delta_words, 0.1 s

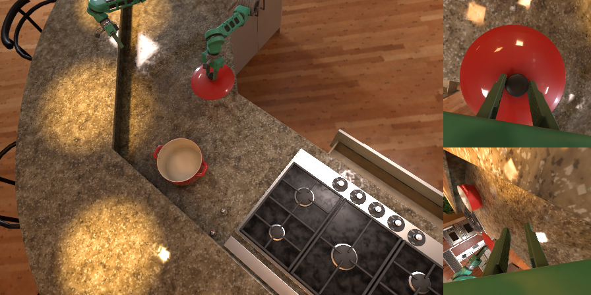R -764 1359 1166, 40 71 -58, -41 70 58, 27. L -236 1368 926, -22 94 -25, -76 0 65, 40. Base. Camera 2470, -12 93 35, 99 13 0

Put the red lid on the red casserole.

R near 2 tipaway 0 L up 4 near 1 tipaway 0 close 39 B511511506
